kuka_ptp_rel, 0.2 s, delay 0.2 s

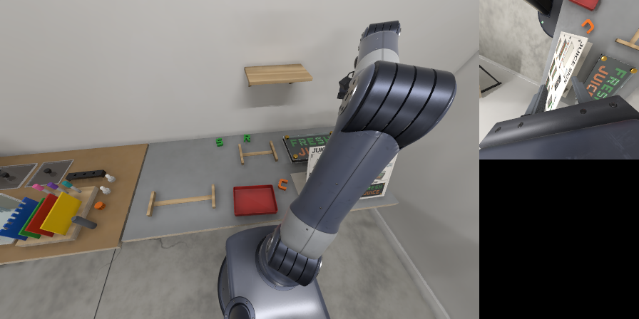R joints 35 28 57 -13 103 17, 399 -298 399, -26 -8 -96, 77 58 -26, 50. Torso joints 590. Base. Head -8 52. Camera 15 142 749, 61 -9 -79, -14 -99 0

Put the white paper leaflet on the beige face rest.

PTP_REL {A1 1.40, A2 5.70, A3 -5.48, A4 -1.28, A5 1.70, A6 6.19}
